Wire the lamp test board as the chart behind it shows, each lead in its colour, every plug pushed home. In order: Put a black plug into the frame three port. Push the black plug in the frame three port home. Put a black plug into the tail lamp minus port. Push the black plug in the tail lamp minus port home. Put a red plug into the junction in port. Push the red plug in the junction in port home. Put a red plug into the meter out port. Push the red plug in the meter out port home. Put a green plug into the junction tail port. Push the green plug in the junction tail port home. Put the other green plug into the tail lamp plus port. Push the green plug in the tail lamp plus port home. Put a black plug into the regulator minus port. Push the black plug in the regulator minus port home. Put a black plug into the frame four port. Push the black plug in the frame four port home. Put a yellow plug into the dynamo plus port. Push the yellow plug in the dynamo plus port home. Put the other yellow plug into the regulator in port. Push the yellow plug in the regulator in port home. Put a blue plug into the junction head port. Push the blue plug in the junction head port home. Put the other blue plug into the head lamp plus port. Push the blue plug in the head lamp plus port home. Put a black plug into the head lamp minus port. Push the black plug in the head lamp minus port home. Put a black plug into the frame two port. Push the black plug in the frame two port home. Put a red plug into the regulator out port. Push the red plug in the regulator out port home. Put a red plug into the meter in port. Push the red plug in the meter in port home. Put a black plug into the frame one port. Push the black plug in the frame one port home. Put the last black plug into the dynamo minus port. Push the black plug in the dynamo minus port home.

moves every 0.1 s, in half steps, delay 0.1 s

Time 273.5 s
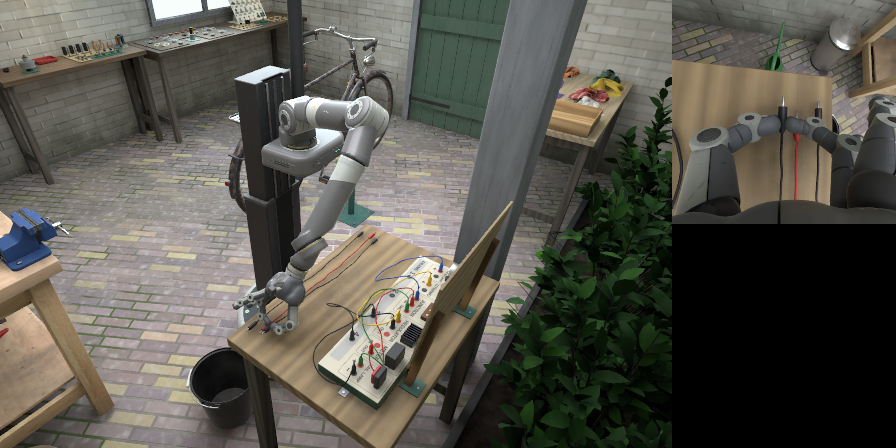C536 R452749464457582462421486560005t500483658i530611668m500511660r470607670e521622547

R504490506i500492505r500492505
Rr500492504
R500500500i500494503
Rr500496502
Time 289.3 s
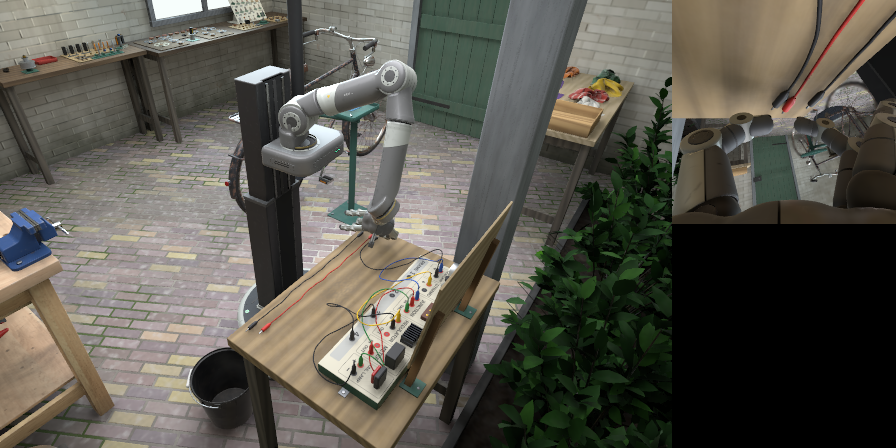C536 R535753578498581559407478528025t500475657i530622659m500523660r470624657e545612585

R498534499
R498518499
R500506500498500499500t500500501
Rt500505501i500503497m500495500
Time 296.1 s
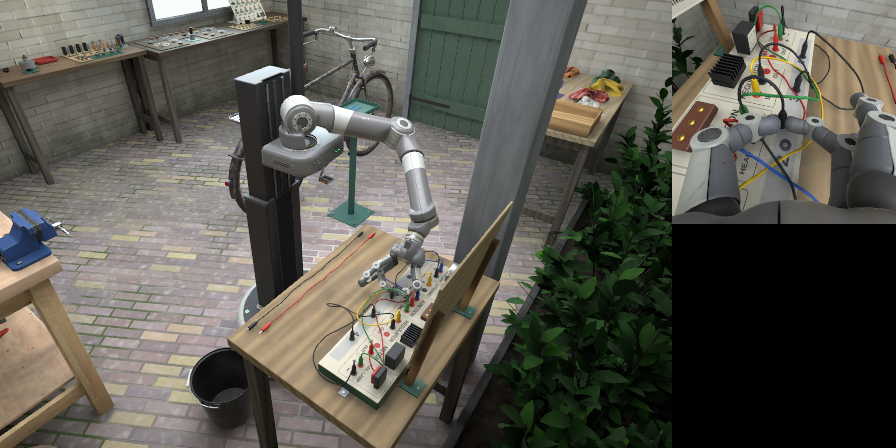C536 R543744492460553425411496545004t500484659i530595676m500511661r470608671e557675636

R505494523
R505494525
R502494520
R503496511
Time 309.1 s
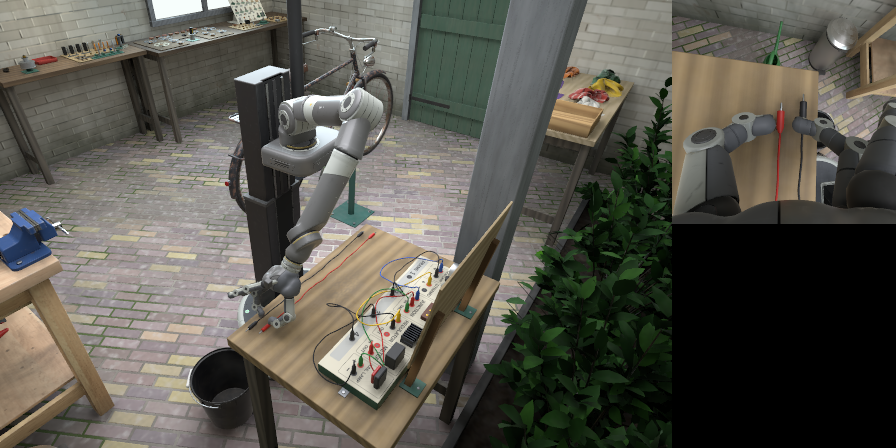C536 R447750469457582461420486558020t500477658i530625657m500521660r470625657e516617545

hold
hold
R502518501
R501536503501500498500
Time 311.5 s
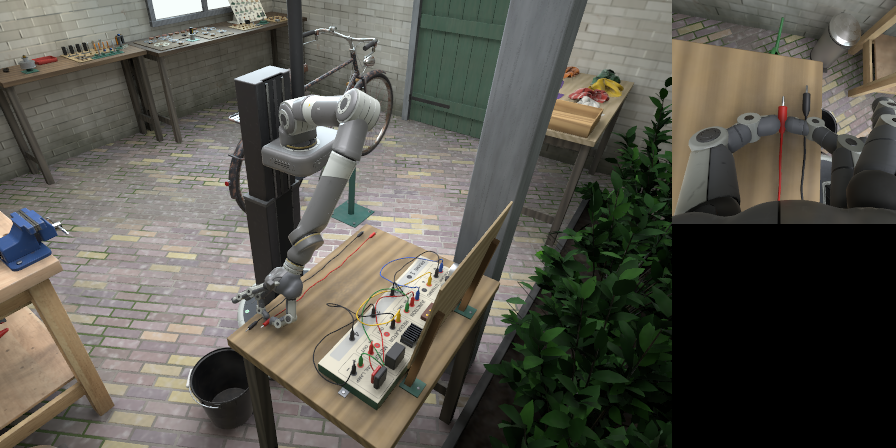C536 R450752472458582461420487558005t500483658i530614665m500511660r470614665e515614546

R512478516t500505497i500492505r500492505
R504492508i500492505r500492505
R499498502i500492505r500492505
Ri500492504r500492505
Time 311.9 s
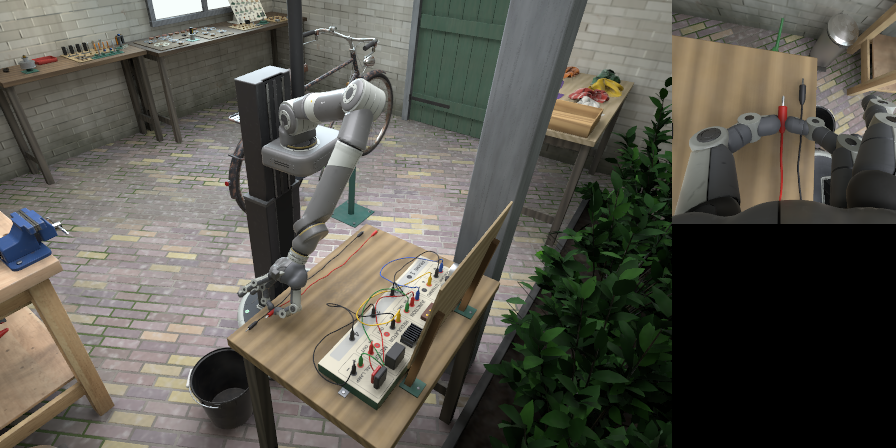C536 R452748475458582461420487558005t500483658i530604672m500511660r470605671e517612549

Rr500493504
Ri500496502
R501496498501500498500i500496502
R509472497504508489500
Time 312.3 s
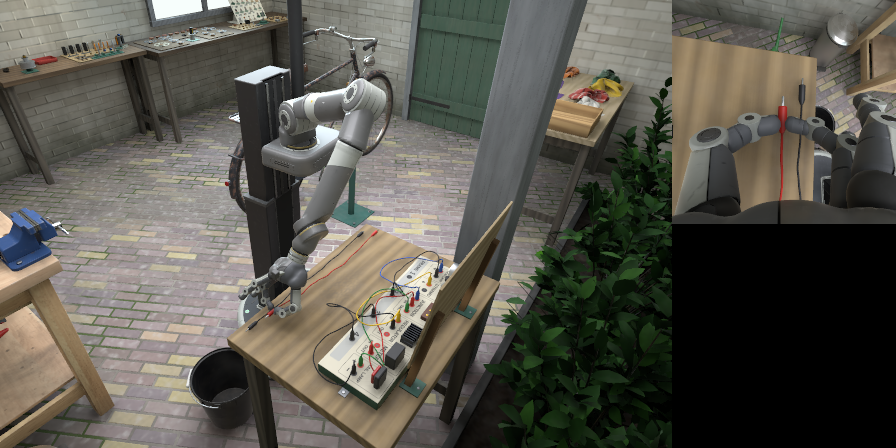C536 R452748475458582462420487558005t500483658i530598675m500511660r470598675e518612549

R518446495507516479500
R532430492510524470500t500506497i500499500m500492496r500499500
R539426490514528463500t500507496m500490494
R551434485515530459500m500489494r500499500e477466505
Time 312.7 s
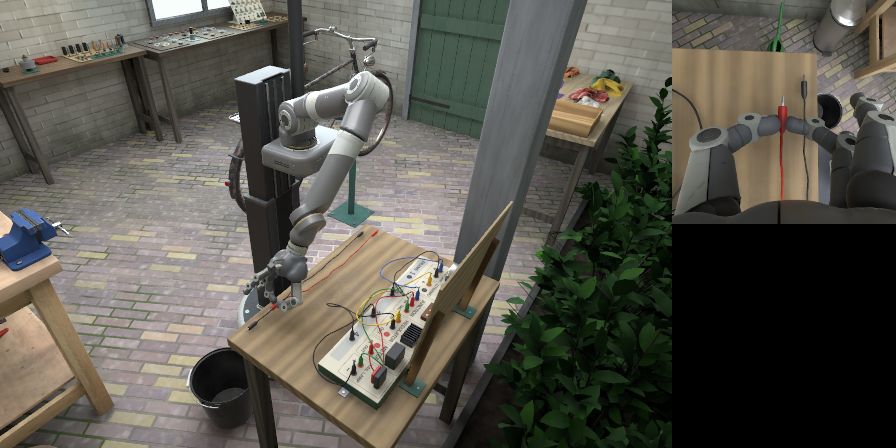C536 R457736474470591471427497568005t500483658i530594677m500511661r470596676e520606554

R562452482514530458500t500508495m500487492r500498500
R573470482513530460500t500509494m500486491
R584484481515530459500t500510494m500485491
R589494478514530458500m500484491
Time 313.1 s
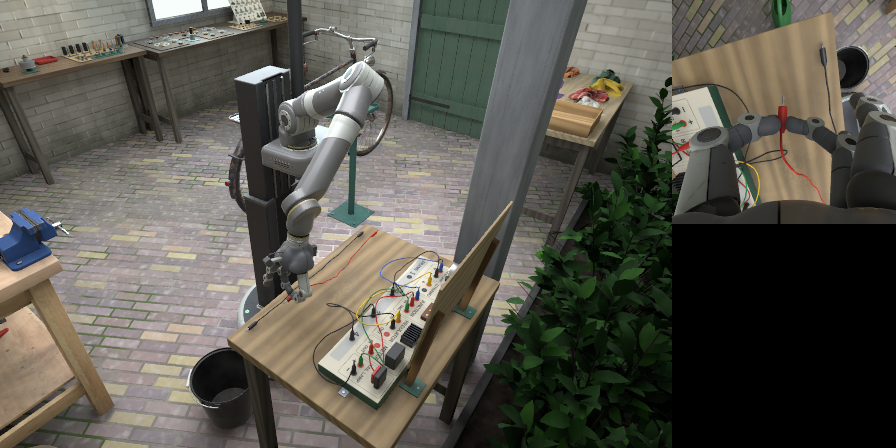C536 R470727471490598484443508582004t500483658i530594676m500511660r470594676e515602553

R589496478514530458500
R590496481514530458500
R590494481514532458500
R590496481512532458500
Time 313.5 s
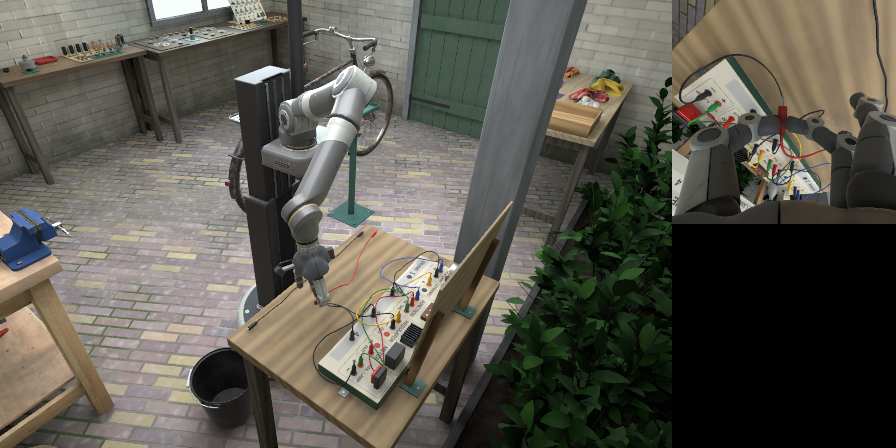C536 R490726467518598493467513593004t500483658i530594676m500511661r470594676e510604548

R590498481512530458500
R592498482512530456500
R590498481512530456500
R590498483512530458500
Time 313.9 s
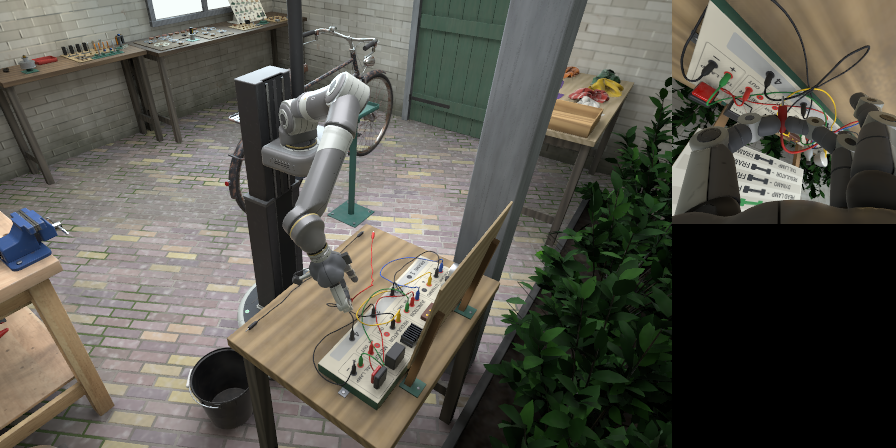C536 R513724462549587494497509600004t500483658i530594676m500511661r470594676e504608543

R587500484512530458500
R576510485513530460500
R563524489512528462500
R545546491507520471500
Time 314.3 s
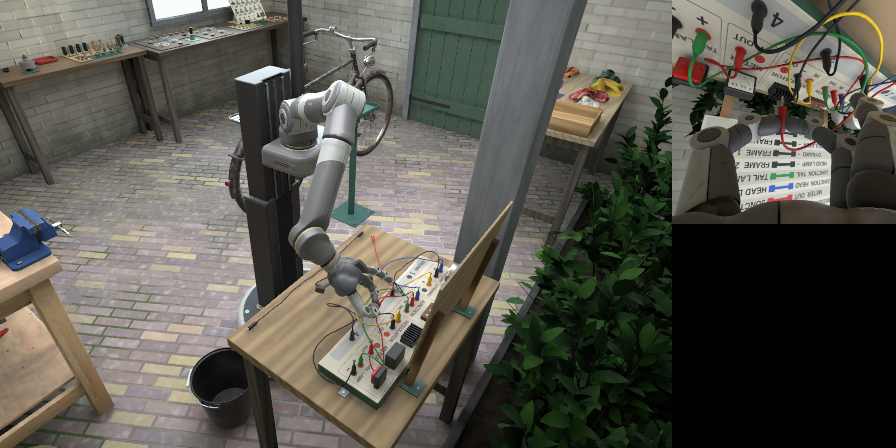C536 R532725459570570489519496598004t500483658i530594676m500511661r470594676e502614539

R531562495504512482500
R518568497501508490500
R504564499501506492500
R499542502502504494500
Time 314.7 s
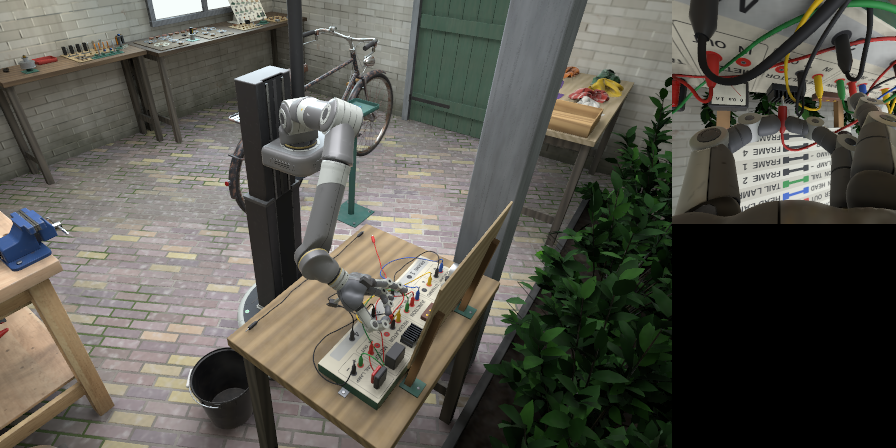C536 R538738457577561484527490596004t500483658i530594676m500511661r470594676e501625534

R499520502
Rt500508496m500488493r500500501
Rt500509495m500486492
Rt500510495m500485491
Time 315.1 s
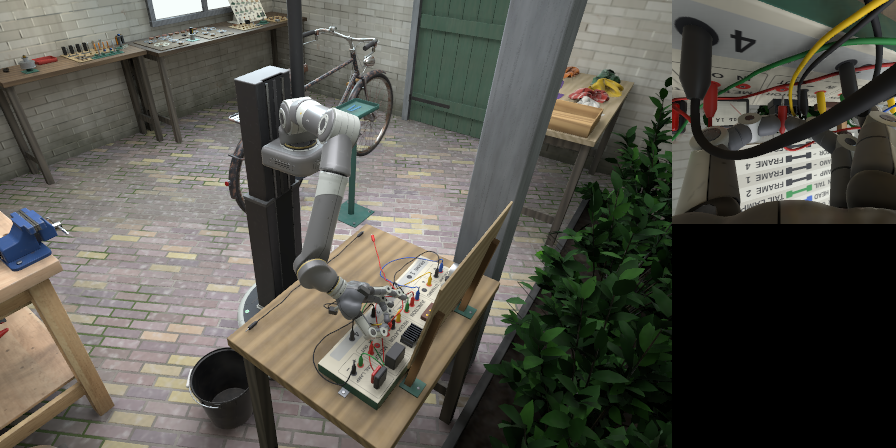C536 R537742458578560484528489595004t500483658i530594676m500511661r470594676e500627533

Rt500511494m500484490
Rt500508496i500498501m500488494r500498500
R499506502497502495500t500506497m500492496
R497510501497504491500i500499500r500499500
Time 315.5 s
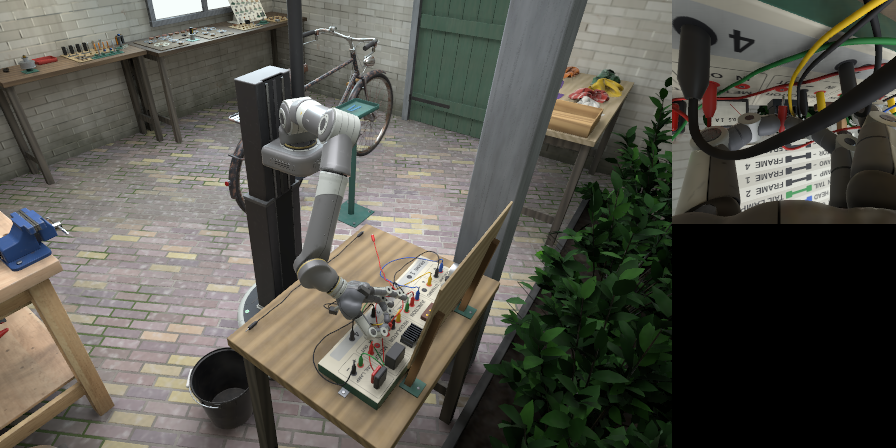C536 R537742458578560484528489595004t500483659i530594676m500510661r470594677e500627533

R496510499t500507496i500501500m500491495r500501500
R498508499499500497500
R502510501t500508495m500489494r500501500
R500512500t500509495m500488493
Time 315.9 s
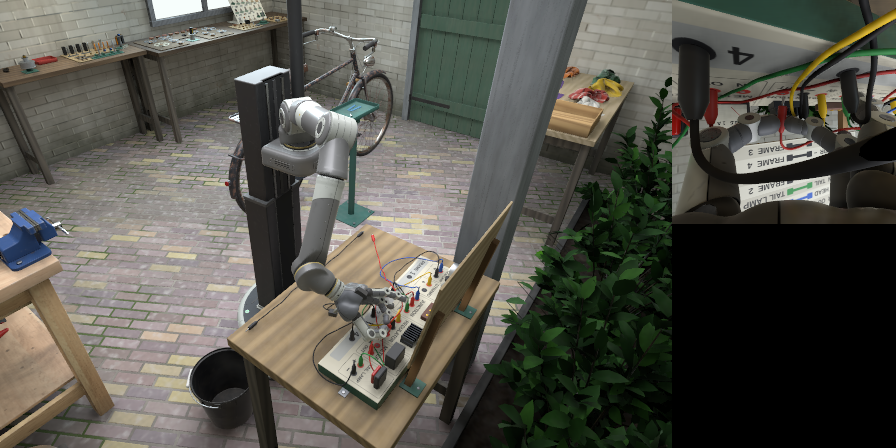C536 R537744458581556482529489595004t500483659i530595676m500510661r470594677e498629531

Rt500510494i500499500m500487492
R502508501t500511494m500485491
Rt500512493m500484490
hold
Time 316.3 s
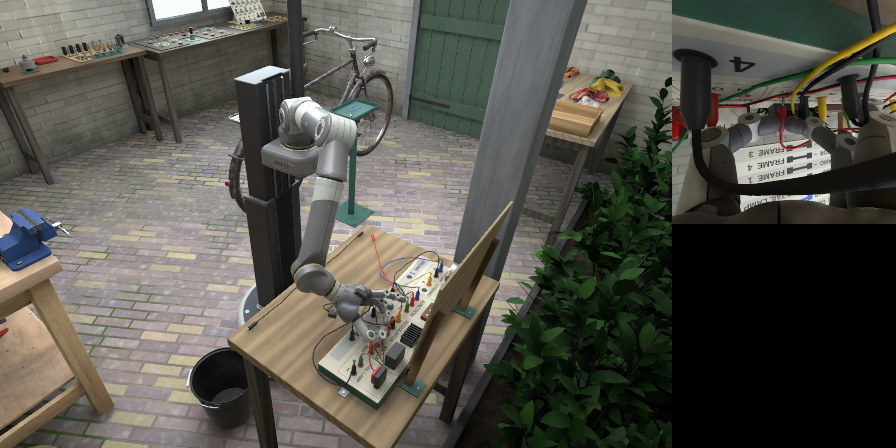C536 R537744458581556482529489595004t500483659i530595676m500510661r470594677e498630531

hold
R501504504501502496500t500515491m500479486r500501499
R498502506502502492500t500516490m500477485
R499504510502500492500m500477484
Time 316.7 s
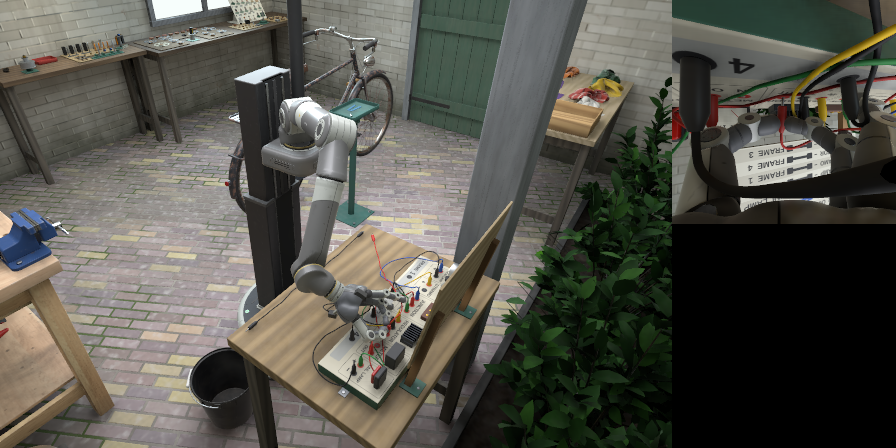C536 R537744458581555482530488595004t500483659i530595676m500510661r470594676e497630531

R499504510502500494500
R499506508
R500510506
R501510503
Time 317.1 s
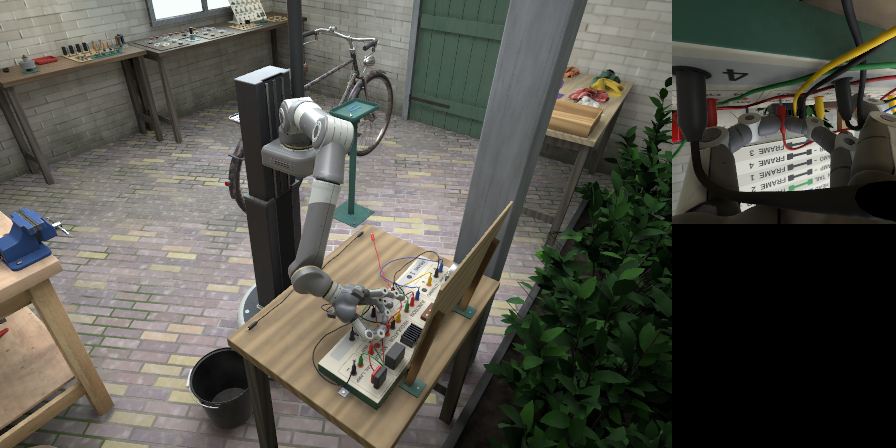C536 R536745459583553482529486595004t500483659i530595676m500511662r470595676e496631530

R501510503
R501510503
hold
R501508503
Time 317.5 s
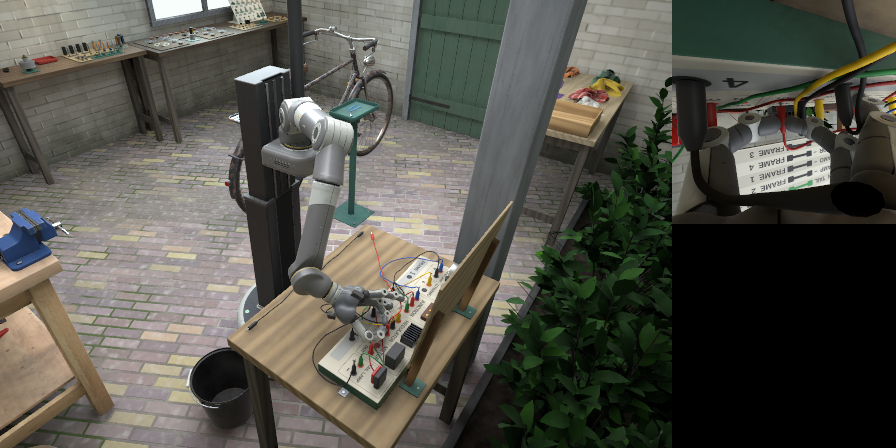C536 R536746459583553482529486595004t500483659i530595676m500511662r470595676e496632530

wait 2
Rt500516490m500475482r500499501
R501506503500500500500t500514492i500503499m500479485r500503499
R501504503t500506496i500514493m500491492r500514493
R502502501t500497499i500522487m500505497r500521487
R502500501499500502500t500495500m500509498r500524484
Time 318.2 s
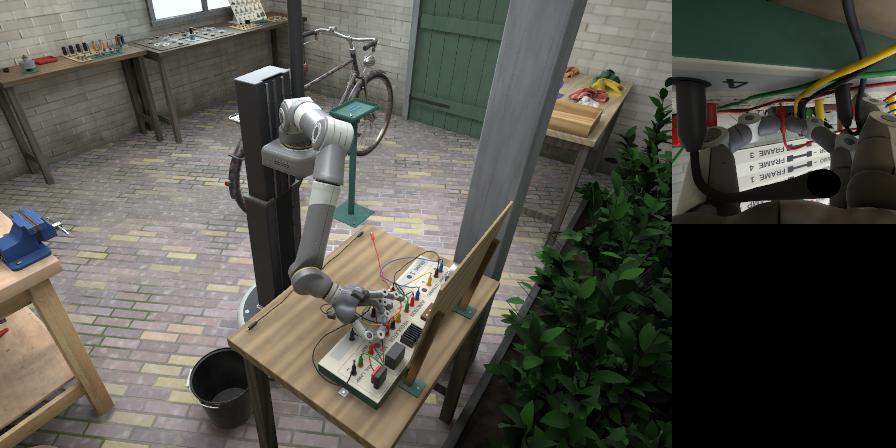C536 R536746459583553482530486594004t500483659i530599674m500511662r470599674e496632530

R502498501499496515500t500494500i500518487m500510499r500517487
R501496498501492528500t500495500m500509500r500510492
R503494499502490532500t500498500m500506501r500505496
R503496499502490534500m500504501
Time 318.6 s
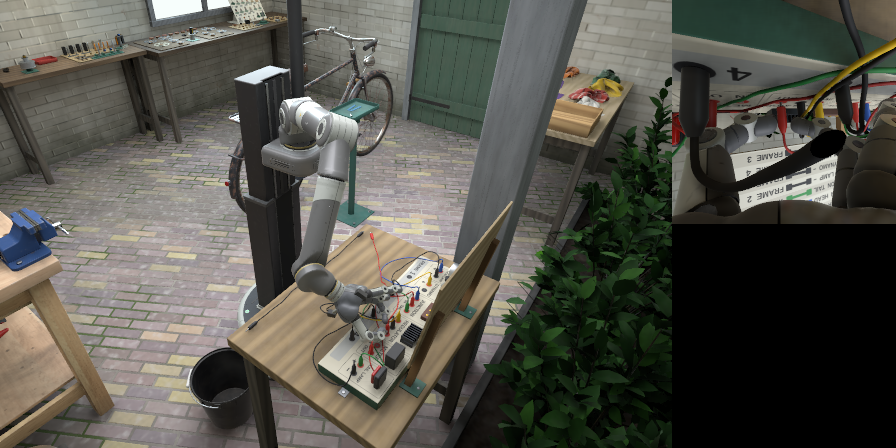C536 R536746459577561485528489595017t500478658i530623658m500519659r470622659e500629532

R503496497502490534500
R505496497502488534500
R504498499502488534500m500501501
R504498499502490534500
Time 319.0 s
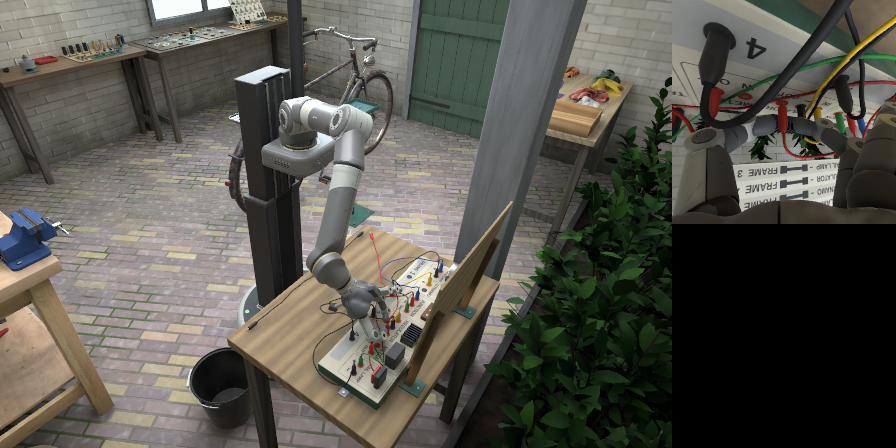C536 R536745458558581492521494598021t500478658i530624658m500522660r470625657e512626539

R504500499502490534500m500500501
R504500499502490534500
R504500499502490534500m500499501
R504500499502490534500
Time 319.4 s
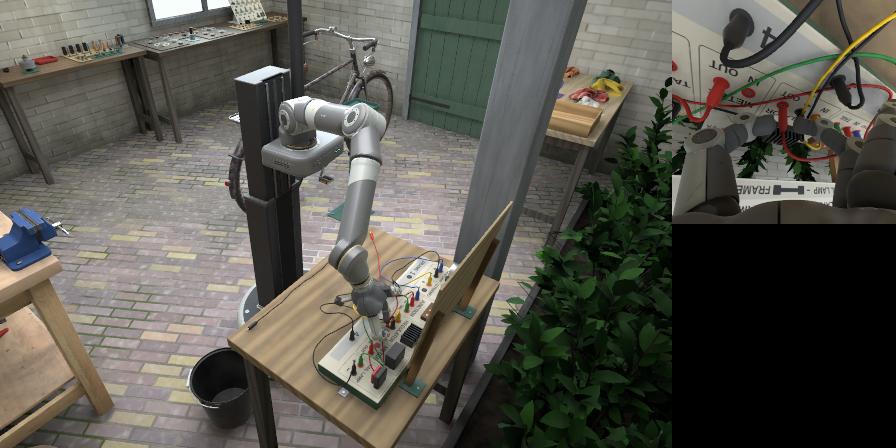C536 R537745458536593497515498599020t500478658i530624658m500521660r470625657e521629544

R506498500502490534500m500499501
R504500499502490534500
R504502499502490532500
R504502499501490530500
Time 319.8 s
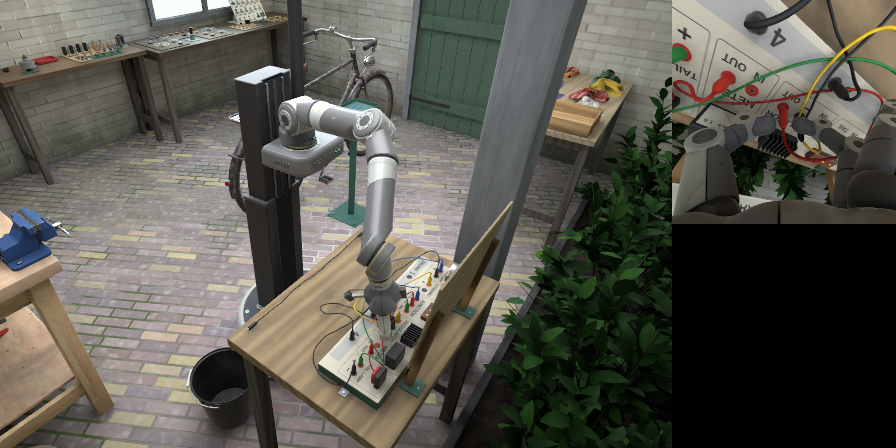C536 R537745458512599501507499600019t500478658i530624658m500520661r470625657e528636548

R502502501500494519500
R502502501501498509500m500500499
Ri500502498r500499500
hold
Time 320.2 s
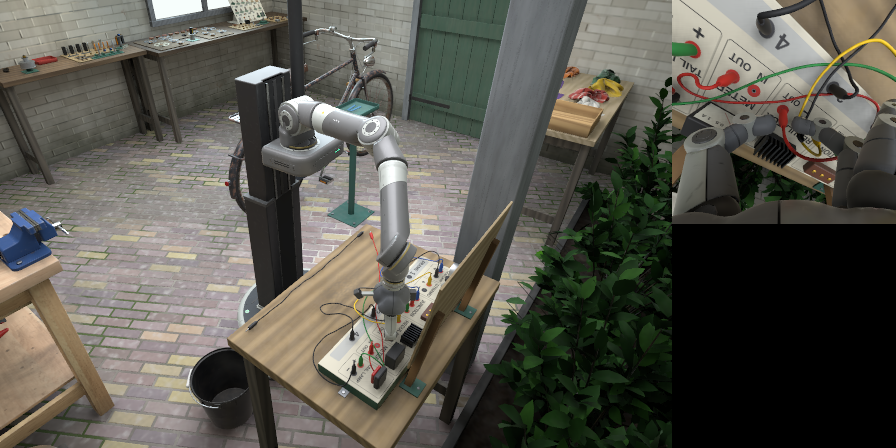C536 R537745458500600502504498600018t500478658i530623658m500519660r470625657e530640548

Ri500502497
Rm500500501
hold
Ri500503497
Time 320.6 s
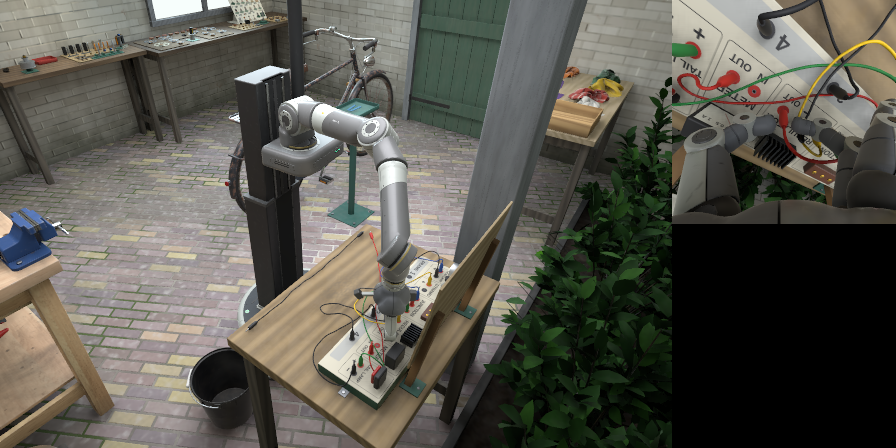C536 R537745458500600502504498600018t500478658i530621660m500519660r470624657e530640548

Ri500503497
Rt500501500i500504496m500499501r500501500
Rt500505500m500495500
Rm500495500
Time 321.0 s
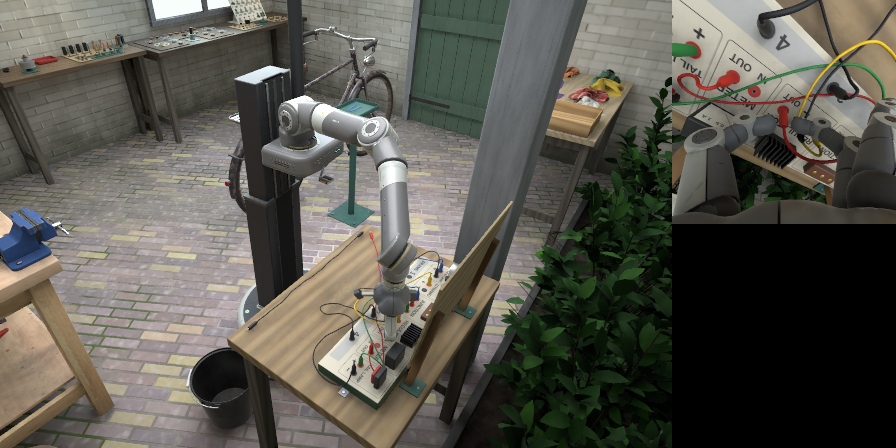C536 R537745458500600502504498600016t500479658i530620661m500518660r470626656e530640549

Rt500505500m500494500
Rt500504500m500495500r500499501
Rt500503497i500504496m500493496r500498501
Rt500511493i500501499m500480488r500495504
Rt500519488i500497502m500470479r500493506
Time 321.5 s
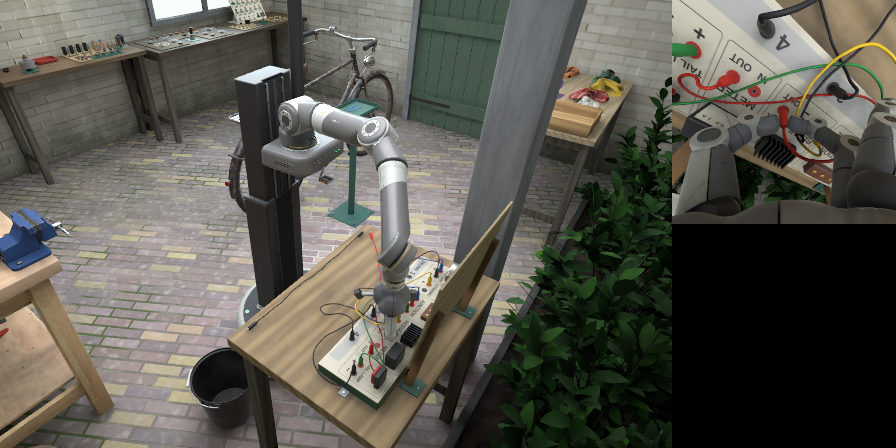C536 R537745458500600502504498600008t500483658i530619662m500514660r470624658e530640549

R500500500t500520487i500495504m500469477r500492506
Ri500494504r500492506
Rt500520487i500496503m500469477r500492506
Rr500492505
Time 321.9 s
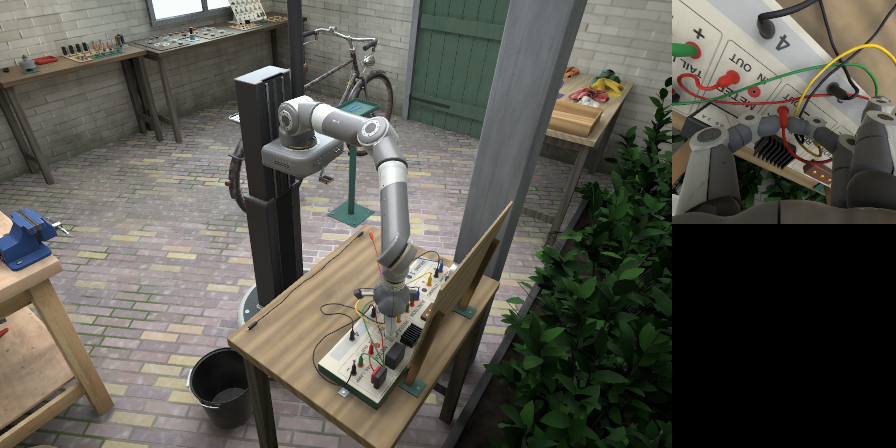C536 R537745458500600502504498600006t500484658i530611668m500513660r470616663e530640549

Ri500500499r500492505
Rm500468477r500492505
R500502500r500492505
Ri500502498r500492505
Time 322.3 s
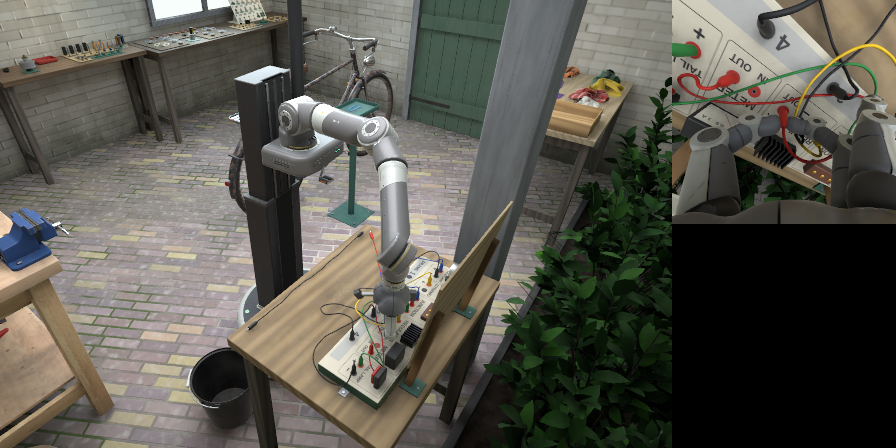C536 R537745458500600502504498600005t500484658i530604673m500513660r470607669e530640549

R500504500t500520486r500492505
R500508500r500491504
R500512500
R500516500
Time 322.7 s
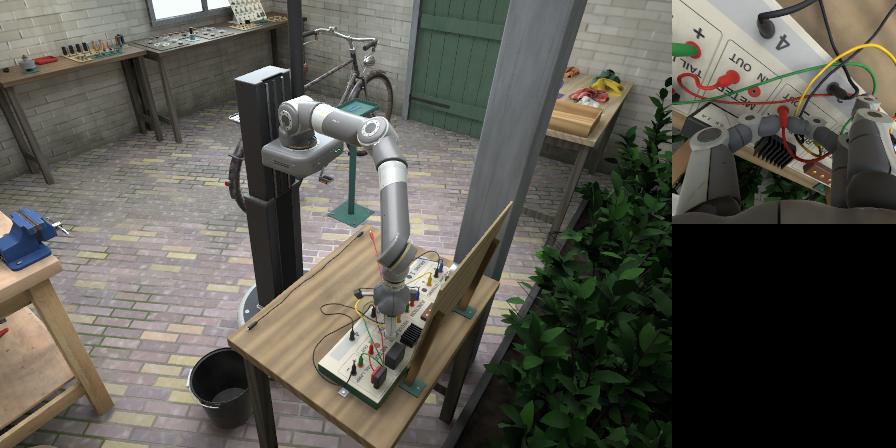C536 R537746458500600502504498600006t500484658i530602674m500513660r470598675e530640548

R499520502
R497522501
R499524502
R499524502
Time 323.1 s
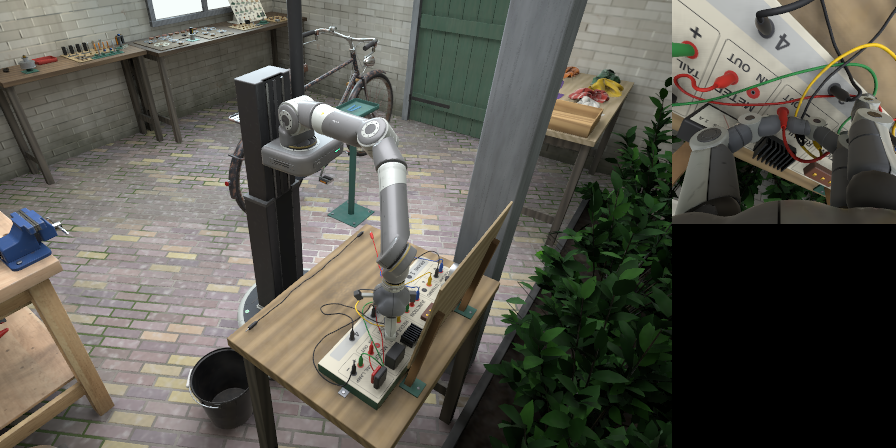C536 R537747458500600501504499600006t500484658i530602674m500513660r470596675e529641548

R499526502
R499528502
hold
hold
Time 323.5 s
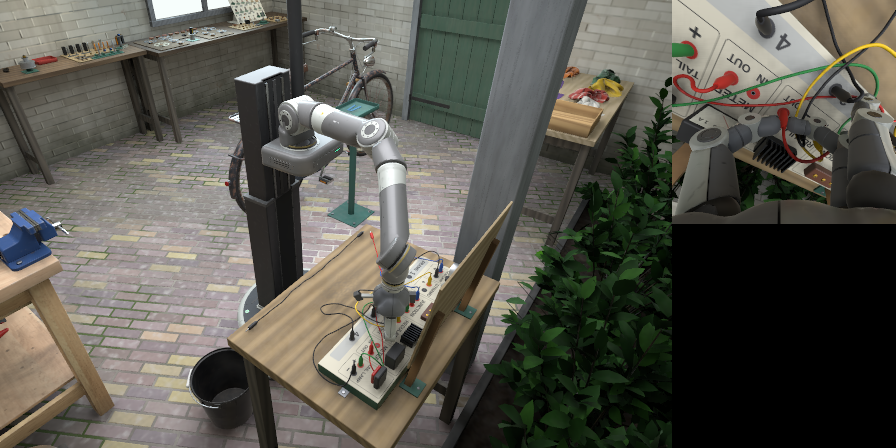C536 R537747458500600501504499600006t500484657i530602674m500513660r470596675e529642548

R499522502t500520488i500507496m500468478r500499501
R499518502499500502500t500513492i500509494m500477486r500508497
R499510502t500502498i500517488m500494496r500519489
R497498501t500494500i500520484m500506500r500522487
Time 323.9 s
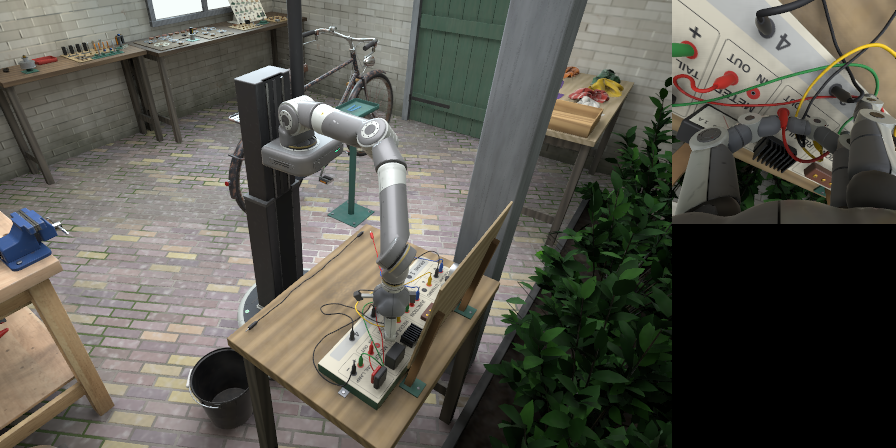C536 R537747458500600501504499600006t500484657i530605672m500513660r470601674e530641549

R485480499t500494501i500518486m500508501r500518488
R470456501t500494501m500509501r500513490
R472434501501498498500t500497501i500507494m500505501
R484422505503492497500m500501500
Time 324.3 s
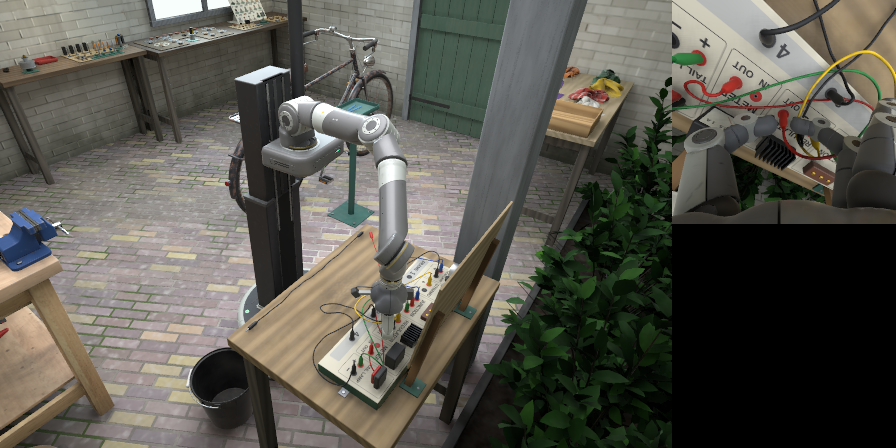C536 R533741458500600501504499600019t500478658i530623659m500520660r470623659e529634550

R493418527508482496500
R499426554510472495500e505432531
R503456589514464494500
R503488614517458493500
